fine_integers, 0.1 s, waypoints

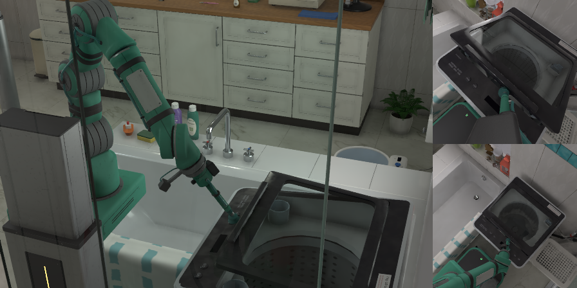R -30 -505 1000, 23 -47 -85, -63 -74 24, 40. Camera -1315 -967 1993, 81 33 -48, 37 -93 -2
-3005,-50484,100013,25608,-8476,5292,4000

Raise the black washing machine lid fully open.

-3002,-52950,106164,25138,-8590,4395,4000
